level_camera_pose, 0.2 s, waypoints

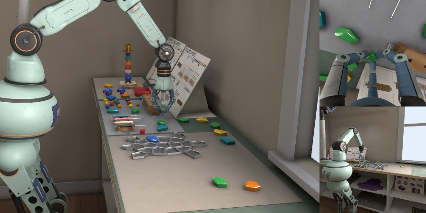R 23 514 1855, 0 100 0, -2 0 100, 21, tips 0 -20 145, 16 9 145, -15 9 145. Base. Camera 1362, 0 26 97, 100 -2 0
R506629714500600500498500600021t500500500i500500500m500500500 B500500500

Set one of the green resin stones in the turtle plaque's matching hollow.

R504625710500600500509500600006t500502500i496498498m505498498
